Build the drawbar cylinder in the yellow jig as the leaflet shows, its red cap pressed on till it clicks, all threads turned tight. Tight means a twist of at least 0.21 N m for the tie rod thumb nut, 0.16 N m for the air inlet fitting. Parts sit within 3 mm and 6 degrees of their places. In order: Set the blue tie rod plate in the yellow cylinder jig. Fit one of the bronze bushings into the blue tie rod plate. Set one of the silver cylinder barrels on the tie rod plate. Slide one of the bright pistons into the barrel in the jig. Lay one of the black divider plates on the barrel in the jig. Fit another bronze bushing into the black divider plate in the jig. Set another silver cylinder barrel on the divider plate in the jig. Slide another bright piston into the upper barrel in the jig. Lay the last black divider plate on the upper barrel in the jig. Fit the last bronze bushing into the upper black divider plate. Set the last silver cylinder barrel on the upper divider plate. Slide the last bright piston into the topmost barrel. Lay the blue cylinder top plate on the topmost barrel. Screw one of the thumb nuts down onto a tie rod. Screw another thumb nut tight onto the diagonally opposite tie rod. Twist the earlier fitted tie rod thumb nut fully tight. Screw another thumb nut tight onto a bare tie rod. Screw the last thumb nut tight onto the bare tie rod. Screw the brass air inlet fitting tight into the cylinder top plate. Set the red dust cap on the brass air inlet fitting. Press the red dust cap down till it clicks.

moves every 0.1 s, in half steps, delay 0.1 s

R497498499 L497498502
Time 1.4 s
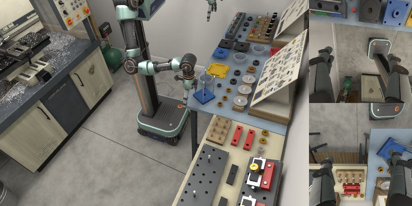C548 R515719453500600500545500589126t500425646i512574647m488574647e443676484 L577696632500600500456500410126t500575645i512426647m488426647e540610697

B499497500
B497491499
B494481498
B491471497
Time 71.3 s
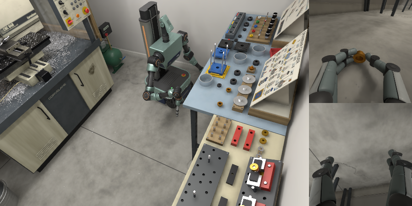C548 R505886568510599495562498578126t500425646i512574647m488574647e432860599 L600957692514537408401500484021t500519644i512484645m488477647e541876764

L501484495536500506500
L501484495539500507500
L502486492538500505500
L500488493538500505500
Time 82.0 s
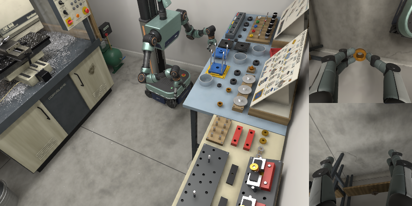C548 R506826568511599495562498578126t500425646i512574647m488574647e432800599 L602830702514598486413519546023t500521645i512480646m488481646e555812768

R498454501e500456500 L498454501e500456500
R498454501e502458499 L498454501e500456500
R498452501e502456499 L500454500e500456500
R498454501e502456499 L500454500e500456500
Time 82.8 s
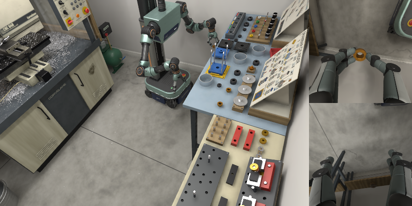C548 R506807568510599495562498578126t500425646i512574647m488574647e432781599 L601811702514598486413519546023t500521645i512480646m488481646e555793768

R498458501e501460502 L500458500e498460501
R499456503e503460501 L498456501e500458500
R499456503e503460501 L498456501e500458500
R498456501e500458500 L498456501e500458500
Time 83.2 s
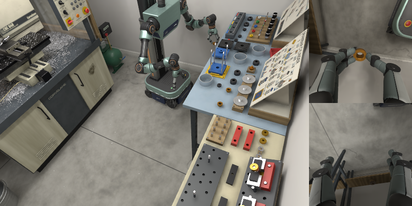C548 R506797568510599495562498578126t500425646i512574647m488574647e432772599 L601801702514598486413519546023t500521645i512480646m488481646e555784768

R498460501e501460502 L501460502e497460499
R498464501e500462504 L500464500e493460500
R498472501e501468506 L498472501e491466501
R500478500e502478503 L498478501e496476500
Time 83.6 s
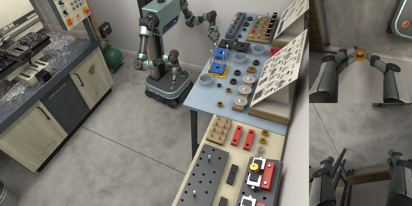C548 R505790568510599495562498578126t500425646i512574647m488574647e432764599 L601795702514598486413519546023t500521645i512480646m488481646e554776768

R500484500e503486501 L498484501e498486501
hold
hold
R498496501
hold
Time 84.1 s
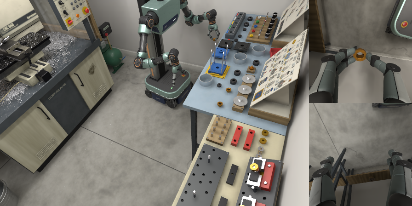C548 R505789568510599495562498578126t500425646i512574647m488574647e432762600 L601794702514598486413519546023t500521645i512480646m488481646e554774768

hold
hold
R498494501 L498494501
R498488501e502494499 L498488501e501492502
R498482501e503486501 L501482502e501482502
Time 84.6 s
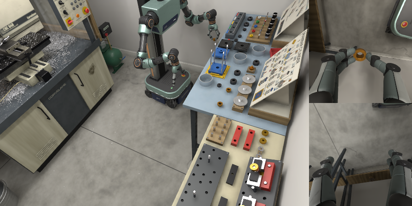C548 R505788568510599495562498578126t500425646i512574647m488574647e432761599 L601793702514598486413519546023t500521645i512480646m488481646e554773768

R499476503e504478502 L501476502e498476501
R499470503e503474501 L498470501e498472501
R498464501e503466501 L498464501e498466501
R498458501e502460499 L498458501e500460500
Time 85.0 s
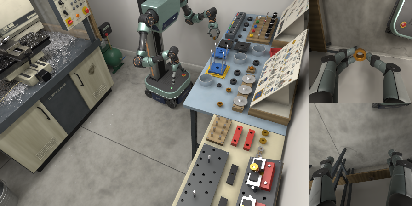C548 R506782568510599495562498578126t500425646i512574647m488574647e432755599 L601787702514598486413519546023t500521645i512480646m488481646e554767768

R498450501e502456499 L499450503e503456501
R498446501e502454496 L498446501e507456500
R500444500e504454495 L500444500e506454499
R498450501e503456498 L499450503e502456499
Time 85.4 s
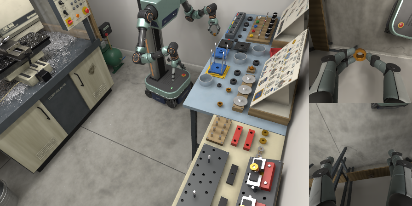C548 R506771568510599494562498578126t500425646i512574647m488574647e432745598 L601776702514598486413519546023t500521645i512480646m488481646e555757768

R498456501e501458502 L499456503e500458500
R498458501e501460502 L498458501e498458501
R499458503e501460502 L500456500e499458498
R499458503e501460502 L498456501e500458500
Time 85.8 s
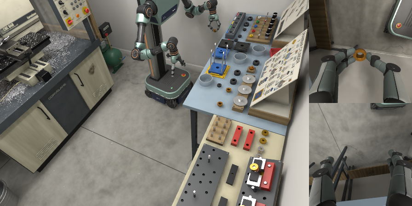C548 R506763568510599495562498578126t500425646i512574647m488574647e432736599 L601768702514598486413519546023t500521645i512480646m488481646e555748768

R498454501e502458499 L498456501e500458500
R498452501e502458499 L499454503e500458500
R498456501e503458501 L501456502e500458500
R498456501e503458501 L500454500e500458500
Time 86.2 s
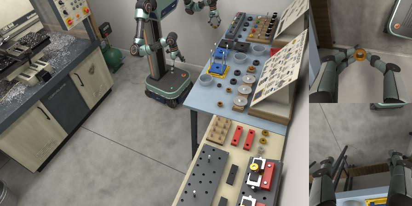C548 R506754568510599495562498578126t500425646i512574647m488574647e432727598 L601758702514598486413519546023t500521645i512480646m488481646e555739768

R499458503e501460502 L498456501e499458498
R498452501e502456499 L498452501e500456500
R498454501e503458501 L498456501e498456501
R498452501e502458499 L499454503e500456500
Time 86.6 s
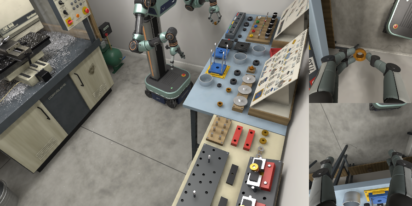C548 R506743568510599495562498578126t500425646i512574647m488574647e432718598 L602748702514598486413519546023t500521645i512480646m488481646e555730768

R499454503e503458501 L499454503e500456500
R498458501e501458502 L498456501e499458498
R498456501e501458502 L498454501e499458498
R498454501e502458499 L498454501e500458500
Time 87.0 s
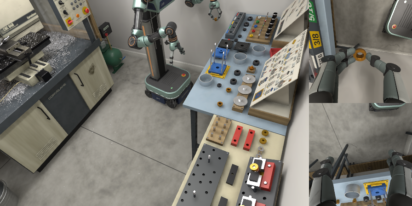C548 R506735568510599495562498578126t500425646i512574647m488574647e432708599 L601740702514598486413519546023t500521645i512480646m488481646e555720768

R498456501e503460501 L499456503e500458500
R499456503e503458501 L499456503e500458500
R499456503e501458502 L498458501e497458499
R498456501e501458502 L498456501e499458498
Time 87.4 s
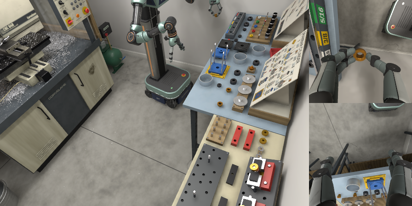C548 R506725568510599495562498578126t500425646i512574647m488574647e432699599 L602730702514598486413519546023t500521645i512480646m488481646e555711768

R498454501e502456499 L498454501e500456500
R498454501e502456499 L499454503e500456500
R498456501e501458502 L499456503e500458500
R498452501e502456499 L498452501e502456499
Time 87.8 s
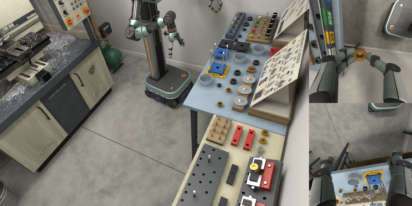C548 R506717568510599495562498578126t500425646i512574647m488574647e432690599 L602722702514598486413519546023t500521645i512480646m488481646e555702769

R497456502e503458501 L498454501e499458498
R498452504e502458499 L498452501e502458499
R499456503e503460501 L498458501e500460500
R498456501e503460501 L499458503e500460500
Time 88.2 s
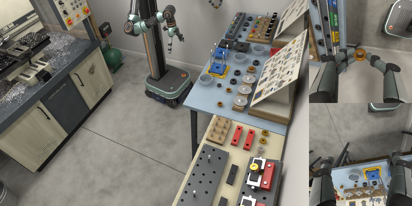C548 R506707568510599495562498578126t500425646i512574647m488574647e432681598 L601712702514598486413519546023t500521645i512480646m488481646e555692768

R498458501e503460501 L499458503e499460498
R498456501e501460502 L498456501e499458498
R499458503e501460502 L498458501e497458499
R499462503e502462503 L498460501e496458500
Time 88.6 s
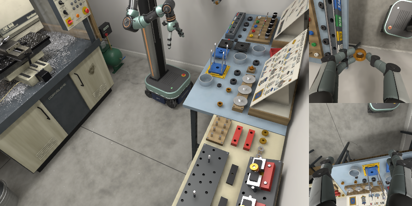C548 R506698568510599495562498578126t500425646i512574647m488574647e432672599 L602702702514598486413519546023t500521645i512480646m488481646e555684768

R498466501e501462506 L499466503e493460500
R497474502e500472504 L499474503e493470500
R498480501e501480502 L498480501e497480499
R498486501 L498486501
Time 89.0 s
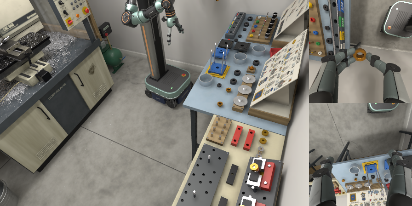C548 R506692568510599495562498578126t500425646i512574647m488574647e432665600 L602697702514598486413519546023t500521645i512480646m488481646e554677768

hold
hold
hold
hold
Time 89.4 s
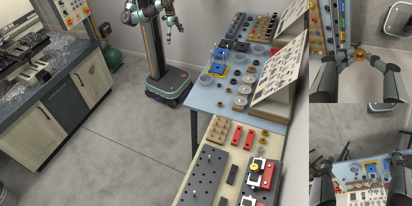C548 R506692568510599495562498578126t500425646i512574647m488574647e432665599 L602696702514598486413519546023t500521645i512480646m488481646e554676768

hold
B502497500
B504492500
B507486501
B511481501
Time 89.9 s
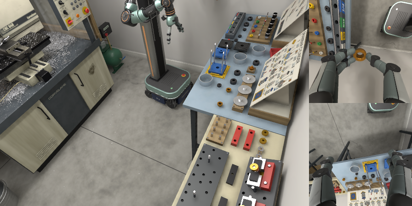C548 R505691566510599494562498578126t500425646i512574647m488574647e431665596 L601696700514598486413519546023t500521645i512480646m488481646e554676765

B514475501
B516470501
B519465501
B522461502
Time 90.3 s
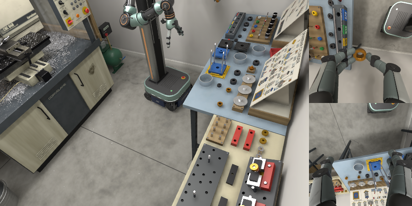C548 R503691551510599495562498578126t500425646i512574647m488574647e430665582 L599696686514598486413519545023t500521645i512480646m488481646e551677751

B524457502
B526453502
B528450502
B530445502
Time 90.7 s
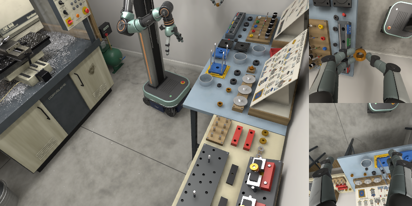C548 R501691532510599495562498579126t500425646i512574647m488574647e427665559 L596696668514598486413519545023t500521645i512480646m488481646e547676730

R497500499 B532443502
B533440502
B535438503
B535436503
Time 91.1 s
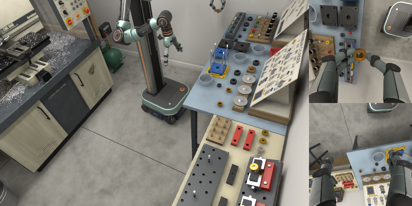C548 R497691501510599495561498579126t500425646i512574647m488574647e423665530 L591696637514598486412519544023t500521645i512480646m488481646e542676701

B535436503
B536435502
B537434502
B536435503
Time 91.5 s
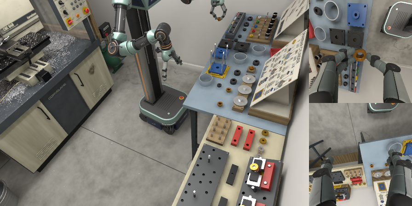C548 R494691473511599495560498580126t500425646i512574647m488574647e419665499 L587696610514598487412519544023t500521645i512480646m488481646e537676671

B536435503
B536436503
B535437502
B532441502
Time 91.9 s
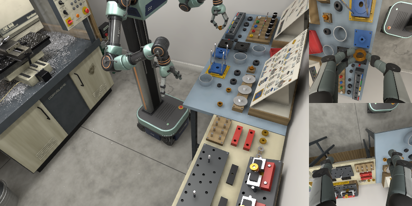C548 R490692438511599495560498580126t500425646i512574647m488574647e416665467 L582696575514598487412519543023t500521645i512480646m488481646e533676640

B531443502
B531445503
B529449503
B527451502
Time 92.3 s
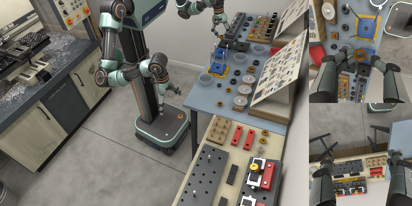C548 R488691412511599495559498581126t500425646i512574647m488574647e413665440 L578696550514598487411519542023t500521645i512480646m488481646e529676614

B524456501
B521461501
B519465502
B517470502
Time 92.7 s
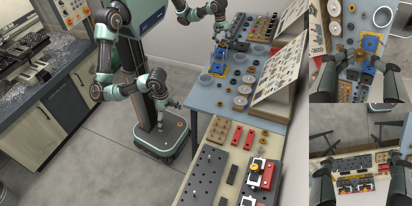C548 R486692392511599495559497581126t500425646i512574647m488574647e411665420 L576696530514598487411519542023t500521645i512480646m488481646e526676595

B514475501
B511480500
B508485500
B505490501
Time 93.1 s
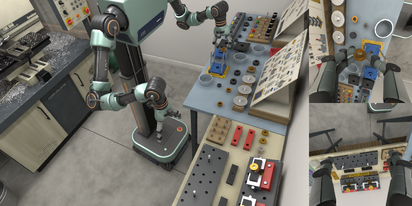C548 R485692382511599495559498581126t500425646i512574647m488574647e410665410 L575696521514598487411519542023t500521645i512480646m488481646e524676585

hold
hold
hold
hold
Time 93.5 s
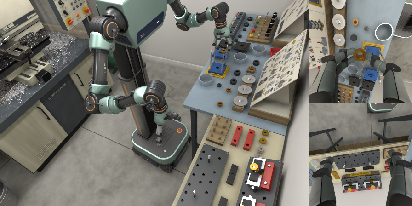C548 R485691381511599495558498581126t500425646i512574647m488574647e410665409 L574696520515598487411519541023t500521645i512480646m488481646e524676584

hold
hold
hold
hold
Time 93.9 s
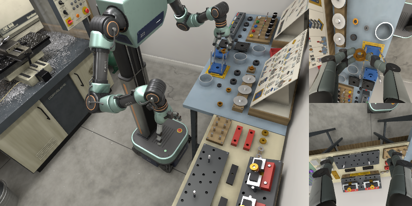C548 R485692381511599495558498581126t500425646i512574647m488574647e410665409 L574696520514598487411519541023t500521645i512480646m488481646e524676583

Li500510496
hold
hold
L499490510
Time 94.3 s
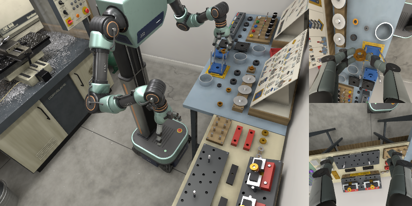C548 R485691381511599495558498581126t500425646i512574647m488574647e410665409 L574696520514598487411519541023t500521645i512481646m488482646e524676583

L500482519501502502500
L500488547507506508500
L501498572514508515500
L500502586518508517500
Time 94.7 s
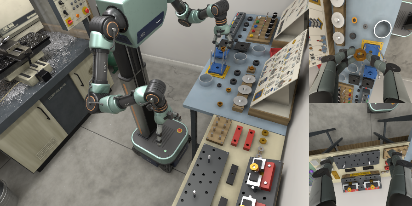C548 R485692381511599495558498581126t500425646i512574647m488574647e410665409 L574694528509599492412512545023t500521645i512481646m488482646e532666597

L501504583515508517500
L500508558509506511500
L499512529506502506500
L497508511
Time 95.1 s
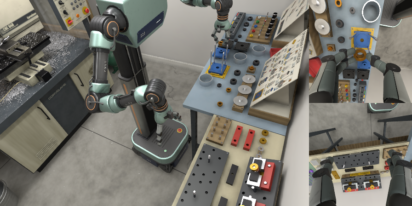C548 R485691381511599495558498581126t500425646i512574647m488574647e410665409 L574696541500600500413500549023t500521645i512481646m488482646e538649611

hold
L498498501i500508498m500506499
hold
hold
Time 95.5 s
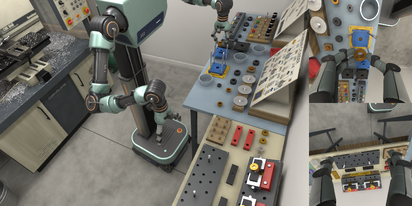C548 R485691381511599495558498581126t500425646i512574647m488574647e410665409 L574697541499600500413499549023t500521645i512480646m488481646e537649611

hold
hold
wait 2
L497498502
hold
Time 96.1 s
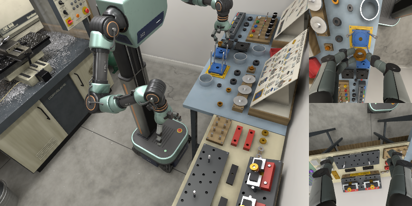C548 R485691381511599495558498581126t500425646i512574647m488574647e410665409 L574697541500600500413500549023t500521645i512480646m488481647e537649611

L497498502
hold
hold
L497516502
L497536502
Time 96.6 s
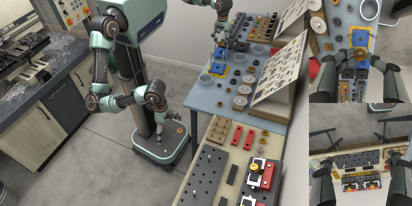C548 R485691381511599495558498581126t500425646i512574647m488574647e410665409 L574698542500600500413500549023t500521645i512480646m488481647e537650611

L497564502
L497588502
L497602502
L497604502
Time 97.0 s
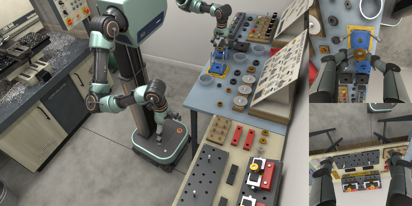C548 R485691381511599495558498581126t500425646i512574647m488574647e410665409 L574716542499600500413499549023t500521645i512480646m488481647e525664604

L497602502
L497596502
L497576502499502498500
L498548501
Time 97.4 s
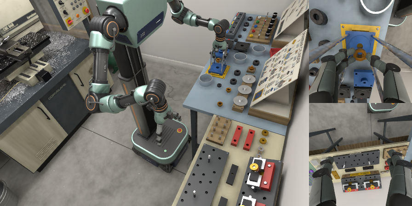C548 R485691381511599495558498581126t500425646i512574647m488574647e410665409 L574735542499600500413499549023t500521645i512480646m488481647e515673595

L498524501
hold
hold
hold
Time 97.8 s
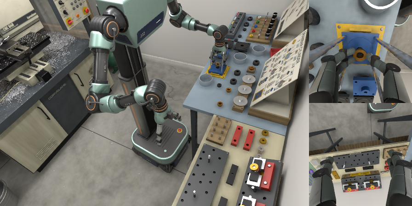C548 R485691381511599495558498581126t500425646i512574647m488574647e410665409 L574739542500600500413500550023t500521645i512480646m488481647e514675594

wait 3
L499506503502500496500
L499516503504500495500
L498518501
L500514500
